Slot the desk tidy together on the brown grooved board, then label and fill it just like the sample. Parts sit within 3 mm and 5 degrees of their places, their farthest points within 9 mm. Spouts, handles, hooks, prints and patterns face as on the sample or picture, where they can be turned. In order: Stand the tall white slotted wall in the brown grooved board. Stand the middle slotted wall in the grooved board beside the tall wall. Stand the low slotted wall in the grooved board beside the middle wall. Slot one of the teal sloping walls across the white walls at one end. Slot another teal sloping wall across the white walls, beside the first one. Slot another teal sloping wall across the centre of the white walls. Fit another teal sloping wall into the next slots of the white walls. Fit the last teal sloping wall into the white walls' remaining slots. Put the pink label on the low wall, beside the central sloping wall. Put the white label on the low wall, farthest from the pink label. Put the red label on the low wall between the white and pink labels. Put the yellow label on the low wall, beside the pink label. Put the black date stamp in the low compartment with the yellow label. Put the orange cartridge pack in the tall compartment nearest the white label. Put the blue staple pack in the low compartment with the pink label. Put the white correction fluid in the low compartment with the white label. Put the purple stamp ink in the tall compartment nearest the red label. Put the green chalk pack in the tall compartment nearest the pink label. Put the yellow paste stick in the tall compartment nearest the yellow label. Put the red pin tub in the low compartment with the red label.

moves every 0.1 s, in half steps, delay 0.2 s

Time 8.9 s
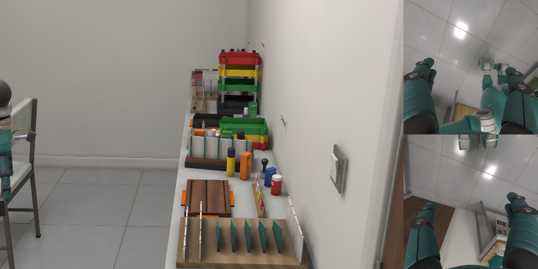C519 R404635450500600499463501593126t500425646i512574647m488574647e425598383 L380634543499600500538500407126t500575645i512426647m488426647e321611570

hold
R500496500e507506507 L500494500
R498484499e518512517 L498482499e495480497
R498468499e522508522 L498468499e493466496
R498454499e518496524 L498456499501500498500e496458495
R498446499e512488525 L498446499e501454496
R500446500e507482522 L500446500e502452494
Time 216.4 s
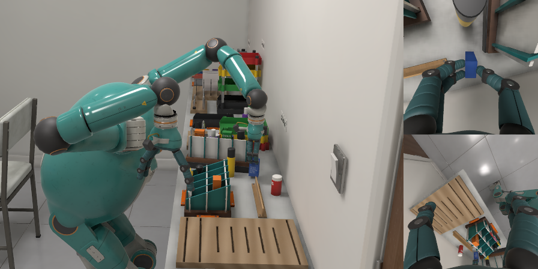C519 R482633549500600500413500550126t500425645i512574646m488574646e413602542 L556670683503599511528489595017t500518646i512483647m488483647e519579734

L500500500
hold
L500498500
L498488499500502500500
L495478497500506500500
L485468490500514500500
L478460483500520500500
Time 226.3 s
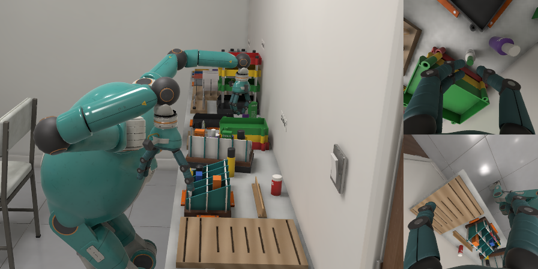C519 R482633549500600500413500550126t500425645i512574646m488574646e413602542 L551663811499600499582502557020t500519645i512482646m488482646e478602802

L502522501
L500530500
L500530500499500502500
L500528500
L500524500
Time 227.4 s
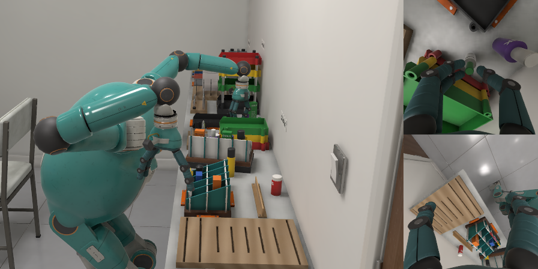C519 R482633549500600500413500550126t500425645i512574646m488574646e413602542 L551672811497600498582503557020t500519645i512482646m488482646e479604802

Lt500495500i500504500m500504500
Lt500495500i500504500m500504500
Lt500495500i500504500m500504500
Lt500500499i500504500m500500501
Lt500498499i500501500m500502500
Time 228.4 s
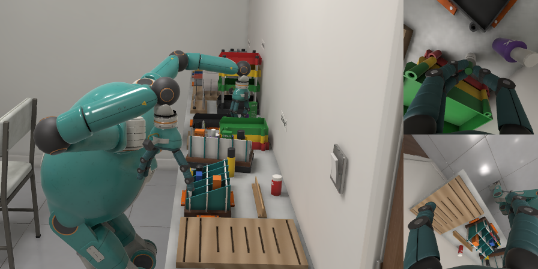C519 R482633549500600500413500550126t500425645i512574646m488574646e413602542 L551671811497600498582503557006t500511645i512488646m488488647e479604802

L500482500m500506498
L500484500t500493497
hold
Lm500507498
Li500506498
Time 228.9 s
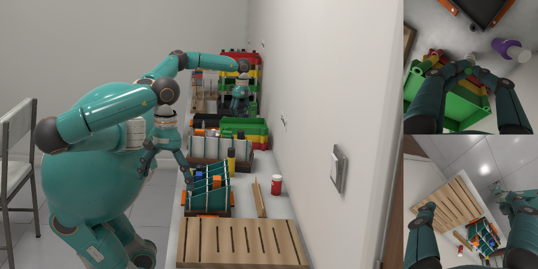C519 R482633549500600500413500550126t500425645i512574646m488574646e413602542 L551668811497600498582503557006t500511645i512488646m488487647e479603802

Lm500507497
L500496500t500493497
L500486500
L500470500500498500500t500492496m500507497
L500446500
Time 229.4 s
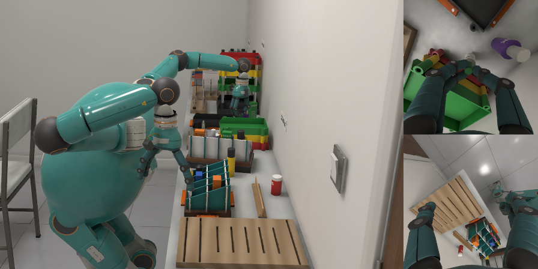C519 R482633549500600500413500550126t500425645i512574646m488574646e413602542 L551667811497600498582503557005t500511645i512488646m488488646e479603802

L500426500502496501500
L500406500i500507497m500508497
L500394500500496500500
L499390494500494500500e516470484
L497396483500492500500
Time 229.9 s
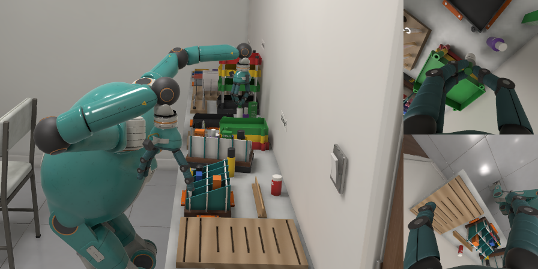C519 R482633549500600500413500550126t500425645i512574646m488574646e413602542 L551648811497600499581503559005t500511645i512489646m488488646e479601801

L489416452500494500500
L482444423500494500500
L476472402502494501500
L474492396499494502500
L474500391497494501500
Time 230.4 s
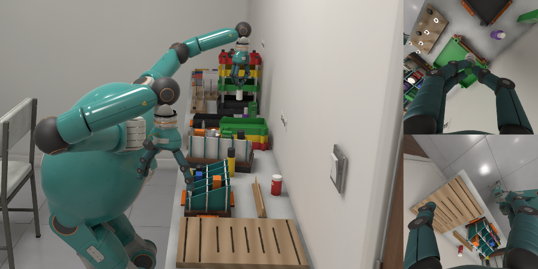C519 R482633549500600500413500550126t500425645i512574646m488574646e413602542 L547626795498600499577502564005t500511645i512489646m488488646e479594799

L474502391497494501500
L474502391499494502500
L474500388499494502500e512484489
L474500388497496501500e517480485
L474500391497496501500e521482483
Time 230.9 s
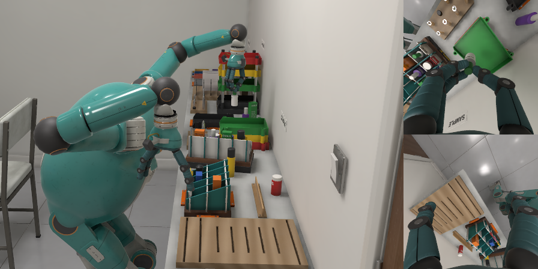C519 R482633549500600500413500550126t500425645i512574646m488574646e413602542 L540626766498600499573502568005t500511645i512489646m488488646e479593798

L474502391497494501500
L474500391499494502500
L474500391499494502500
L474500391497494501500
L474500391497496501500e542470456
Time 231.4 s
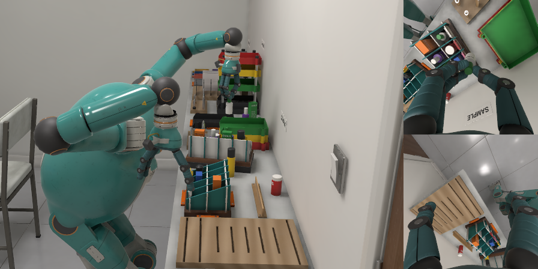C519 R482633549500600500413500550126t500425645i512574646m488574646e413602542 L534626739498600499570502572005t500511645i512489646m488488646e485589793

L474500391497496501500e543466447
L476500392500494500500e543464440
L475500394500494500500
L474498391497494501500
L474500391497494501500
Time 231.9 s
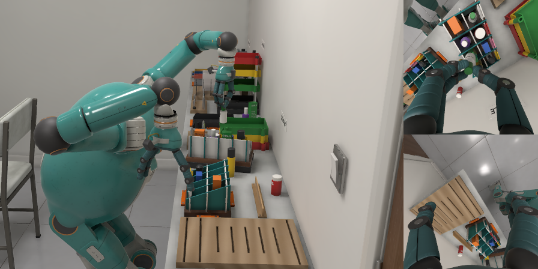C519 R482633549500600500413500550126t500425645i512574646m488574646e413602542 L527626709498600499566502575005t500511645i512489646m488488646e498580780

L473500393
L473500393500496500500
L474500391499494502500e522470406
L474500391497494501500
L473500393498494499500
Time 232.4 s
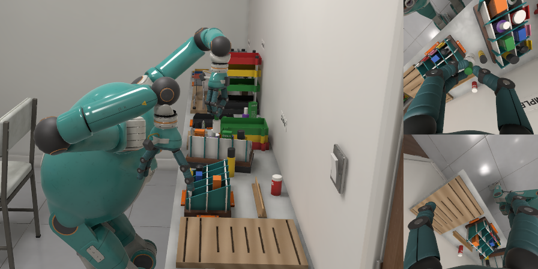C519 R482633549500600500413500550126t500425645i512574646m488574646e413602542 L519626676497600499562503579005t500511645i512489646m488488646e509571751

L475500394498494499500
L476498392
L474498391500496500500
L473500393500494500500
L473502393497494501500
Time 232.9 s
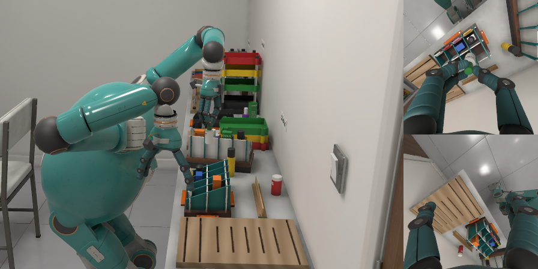C519 R482633549500600500413500550126t500425645i512574646m488574646e413602542 L512626647498600498558502581005t500511645i512489646m488488646e510567722

L475506394497494501500
L476518400500494500500
L482550423500494500500
L489580452498494499500
L496588478498494499500
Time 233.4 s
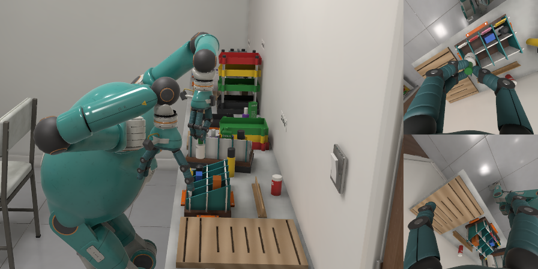C519 R482633549500600500413500550126t500425645i512574646m488574646e413602542 L505629621498600499554502584005t500511645i512489646m488488646e506569699

L499580494
L500558500
L499538502
L499518502
hold
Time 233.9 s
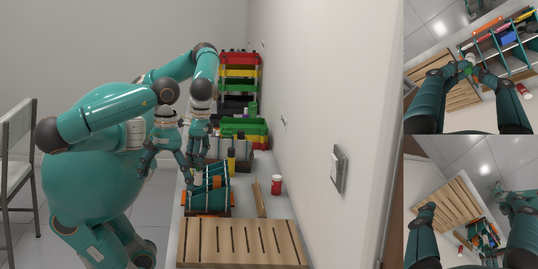C519 R482633549500600500413500550126t500425645i512574646m488574646e413602542 L505649617498600498551503586005t500511645i512489646m488488646e508578691

hold
L506508502497500501500
L508518503497502501500
L505532503
L502544501
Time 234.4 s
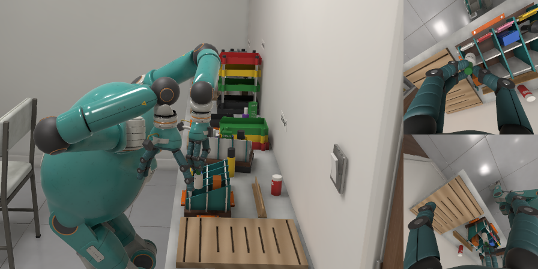C519 R482633549500600500413500550126t500425645i512574646m488574646e413602542 L505651617498600497551504586005t500511645i512489646m488488646e509578692

L500552500
L500552500
L500542500
L500532500
L500522500
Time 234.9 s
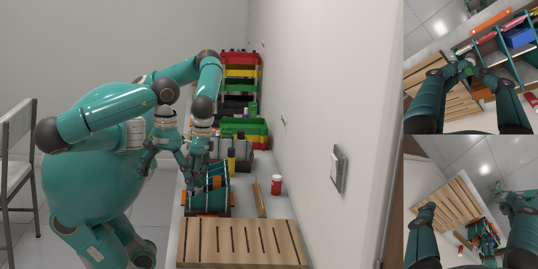C519 R482633549500600500413500550126t500425645i512574646m488574646e413602542 L506664618498600497552504586005t500511645i512489646m488488646e511583691

L500514500
L500506500
L500504500
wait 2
Lt500494498i500504499m500507497
Lt500496499i500503500m500506498
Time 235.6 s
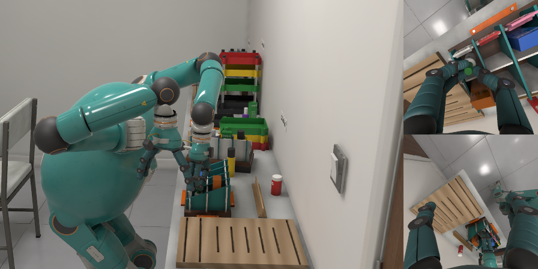C519 R482633549500600500413500550126t500425645i512574646m488574646e413602542 L506668617498600497552504586006t500511645i512489646m488488646e512585690

Lt500497499i500502500m500505498
Lt500498500i500502500m500504499
Lt500499500i500501500m500501500
Lt500500499i500499500m500499500
Lt500501499i500498499m500498500
Lt500503500i500496500m500496500
Lt500504500i500496500m500496500
hold
Lt500503500m500499500
L500498500t500502500
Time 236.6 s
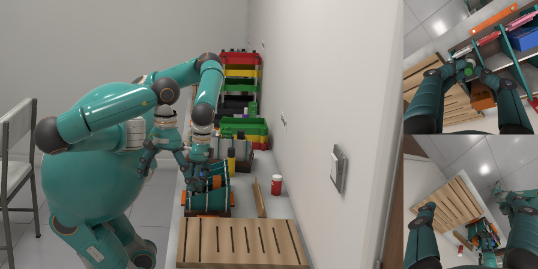C519 R482633549500600500413500550126t500425645i512574646m488574646e413602542 L506668617498600497552504586015t500516645i512484646m488483646e512586690

L500488500t500502500i500499500
L500476500
L500464500
L502456504500502500500t500503500i500497500m500497500
L508446524500512500500
L512440547502522501500
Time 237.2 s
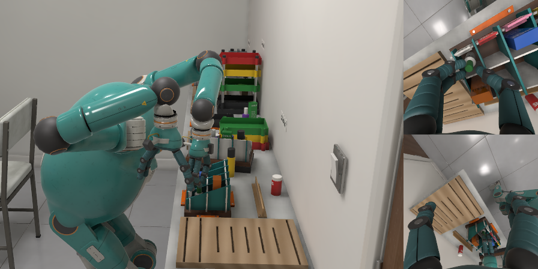C519 R482633549500600500413500550126t500425645i512574646m488574646e413602542 L506662618498600497552504585018t500518645i512483646m488483646e511582692

L517434564502528501500
L521436577502532501500
L523448588502534501500
L523464595502534501500
L527480600502534501500
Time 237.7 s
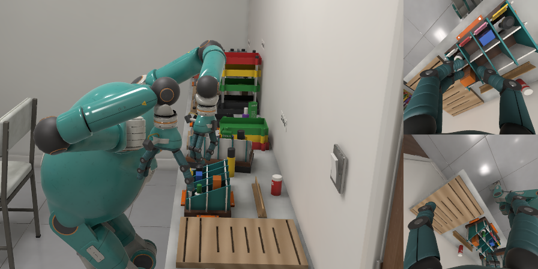C519 R482633549500600500413500550126t500425645i512574646m488574646e413602542 L510646633497600498570504571023t500521645i512481646m488480646e515575711

L527494603502534501500
L527500603503534499500e505508597
L527500603503532499500e499510595
L526498604503532499500e493514596
L526500604502532501500
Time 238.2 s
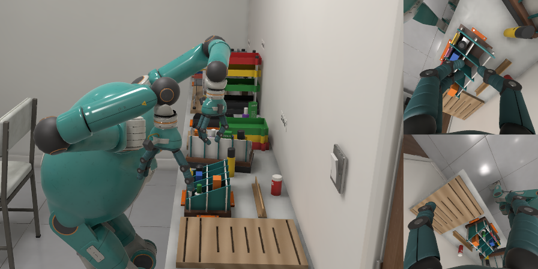C519 R482633549500600500413500550126t500425645i512574646m488574646e413602542 L517642661496600500589504545023t500521645i512481646m488480646e518577738

L527500603502534501500
L526500602503534499500
L526500602503532499500
L527500603503532499500
L527500603503532499500e460520574
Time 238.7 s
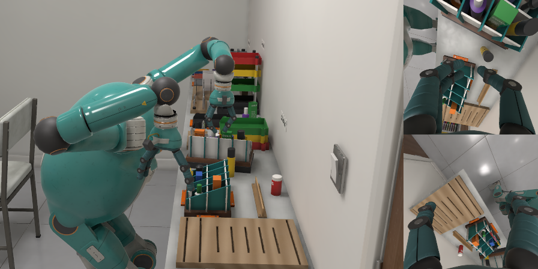C519 R482633549500600500413500550126t500425645i512574646m488574646e413602542 L524642687496600502598504519023t500521645i512481646m488480646e514582760

L527500603503534499500e456520569
L526498602503534499500e454522565
L527498603503534499500e449520562
L526500604503532499500
L526500604503532499500
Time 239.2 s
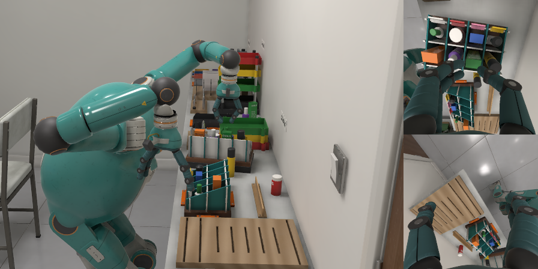C519 R482633549500600500413500550126t500425645i512574646m488574646e413602542 L531642715497600504599503488023t500521645i512481646m488480646e503589781

L527498603502534497500
L527500603504534498500
L527500603503534499500
L527500603503534499500
L527500603501534498500
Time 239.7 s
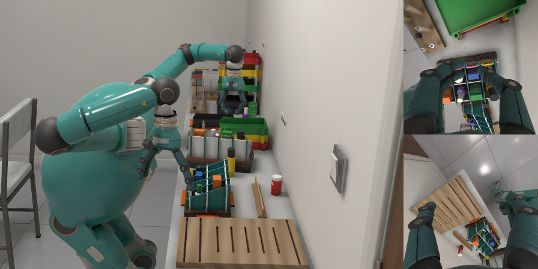C519 R482633549500600500413500550126t500425645i512574646m488574646e413602542 L538642744499600506591503458023t500521645i512481646m488480646e489595794

L527500603501534498500e463506519
L526498604504534498500e469502513
L526498602504532498500
L526500602501532498500
L527500603501534498500
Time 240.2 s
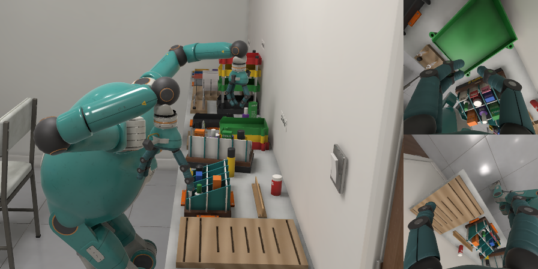C519 R482633549500600500413500550126t500425645i512574646m488574646e413602542 L546642772502600506573503432023t500521645i512481646m488480646e479598800

L526500604504534498500
L526500604504534498500
L527502603501534498500
L526510602501534498500
L526526594502536497500
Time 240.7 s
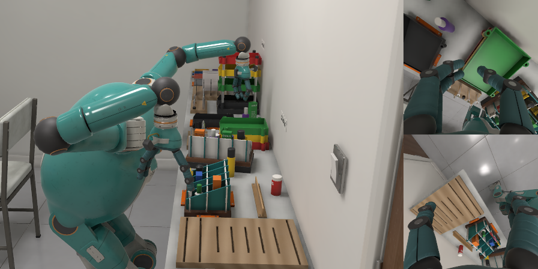C519 R482633549500600500413500550126t500425645i512574646m488574646e413602542 L553642803505600506547503412023t500521645i512481646m488480646e478600801

L524542586502534497500
L519552566503528499500e523510491
L512554544503520499500
L507544522501510498500
L503534507
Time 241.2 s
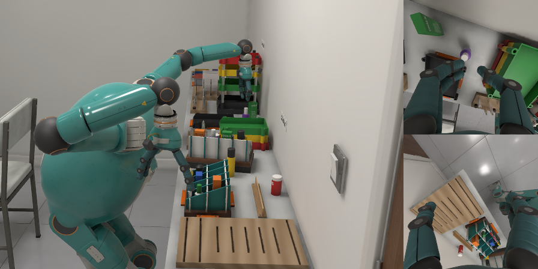C519 R482633549500600500413500550126t500425645i512574646m488574646e413602542 L559650825507600504522502402023t500521645i512481646m488480646e484602799

L500516500
hold
hold
L501500498
hold
